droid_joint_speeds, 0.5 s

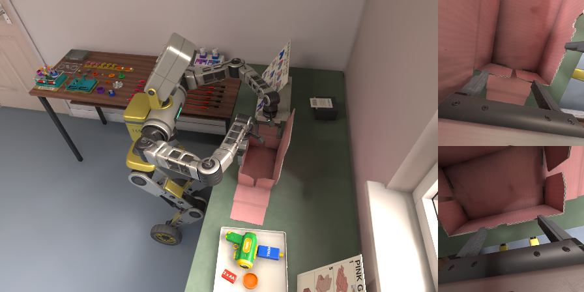R joints 96 23 -91 100 96 -90 81, 409 -42 861, 0 0 -100, -6 -100 0, 108. L joints 97 27 -95 79 101 -85 -41, 509 100 860, -2 -10 -99, -100 6 1, 91. Torso joints 284. Base. Camera 529 -945 1942, -17 64 -75, 98 20 -5

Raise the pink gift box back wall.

[0.00, 0.00, 0.00, 0.00, 0.00, 0.00, 0.00, 0.00, -0.02, 0.11, -0.01, 0.23, -0.08, 0.10, 0.11, 0.18, 0.000, 0.000, 0.000, 0.000]
